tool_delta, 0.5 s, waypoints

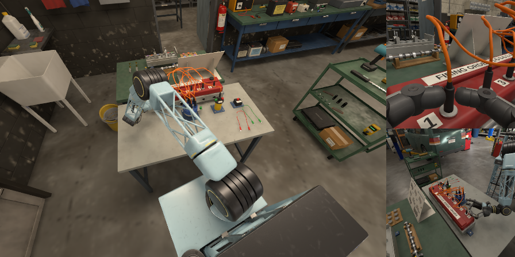R -308 779 898, 37 5 93, 93 1 -37, 10, tips 0 -18 156, 30 95 176, 0 15 159, -30 95 177. Base. Camera 973, 0 81 59, 100 0 0

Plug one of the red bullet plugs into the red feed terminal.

R576567465499500500508t500497501i500528483m500505501r500528482 B500500500
